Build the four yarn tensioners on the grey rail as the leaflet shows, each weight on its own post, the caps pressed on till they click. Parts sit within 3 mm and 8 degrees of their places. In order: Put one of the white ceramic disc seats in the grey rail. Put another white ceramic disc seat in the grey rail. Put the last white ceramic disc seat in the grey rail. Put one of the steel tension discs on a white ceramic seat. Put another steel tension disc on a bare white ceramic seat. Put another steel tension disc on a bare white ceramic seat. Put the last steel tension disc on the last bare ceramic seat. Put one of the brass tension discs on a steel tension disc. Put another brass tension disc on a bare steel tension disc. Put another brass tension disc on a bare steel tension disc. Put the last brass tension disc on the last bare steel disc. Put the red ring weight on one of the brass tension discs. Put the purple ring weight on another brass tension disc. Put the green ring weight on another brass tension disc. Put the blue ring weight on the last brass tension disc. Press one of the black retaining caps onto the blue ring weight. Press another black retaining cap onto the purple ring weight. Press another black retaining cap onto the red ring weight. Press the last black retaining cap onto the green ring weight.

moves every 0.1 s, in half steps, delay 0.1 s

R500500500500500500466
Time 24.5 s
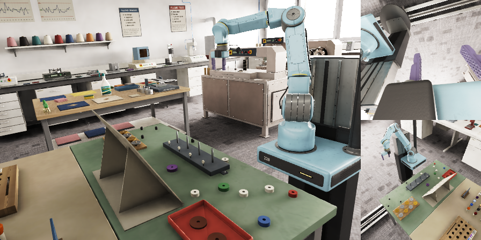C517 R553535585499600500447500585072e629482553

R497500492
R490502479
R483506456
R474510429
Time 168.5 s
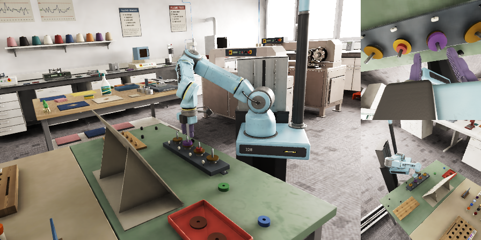C517 R504593503500600500447500585048e511519583

R535482401e474498408
R538494398e473508400
R538502398e480510397
R538508398e484514395
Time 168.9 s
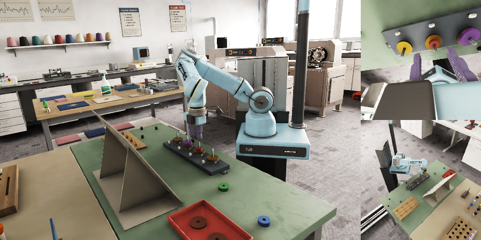C517 R512589482500600500447500585048e507517563

R538516400
R535522401
R535528401
R535534403
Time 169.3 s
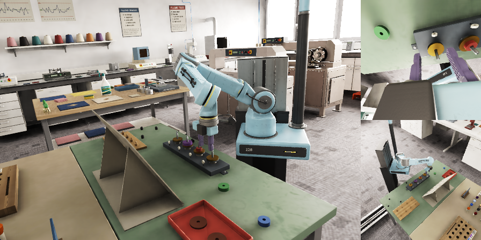C517 R521593459500600500447500585048e504521540

R535540407
R535548409
R529550421e510548415
R523548438e508546432
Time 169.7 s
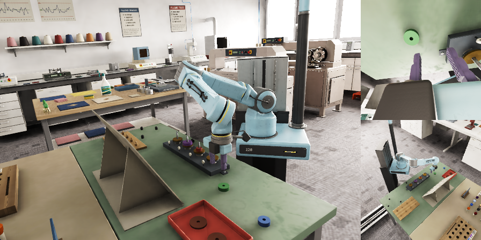C517 R529602439500600500447500585048e506529517

R515538459
R508526479
R503514492
hold
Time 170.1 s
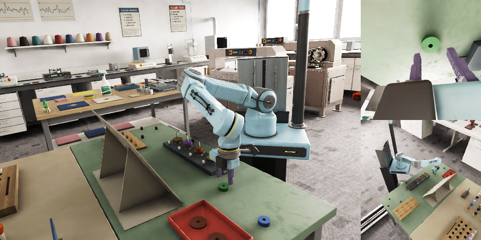C517 R532610431500600500447500585048e507536506

R500500500
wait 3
R494508497
R489518495
R490524497
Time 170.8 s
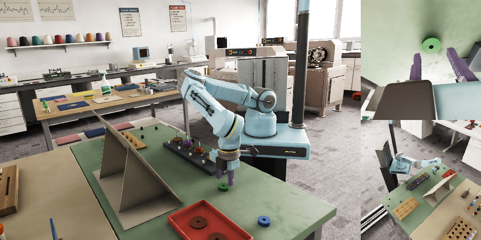C517 R531611431500600500447500585048e507537506

R496524500
R498516504
R497506506
hold
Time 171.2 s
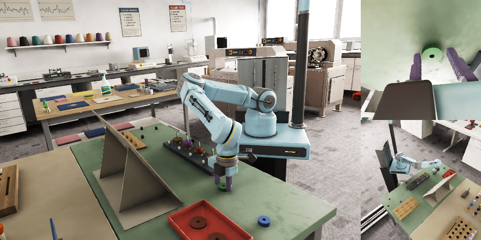C517 R530615431500600500447500585048e506540505

hold
R498502500500500500482
hold
R500500500
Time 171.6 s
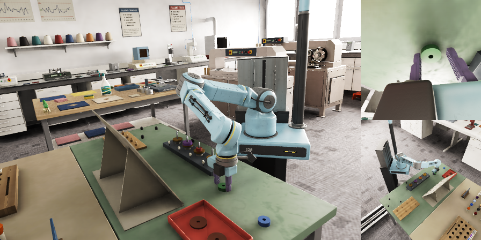C517 R530616431500600500447500585044e506540506

hold
hold
hold
R500500500500500500490
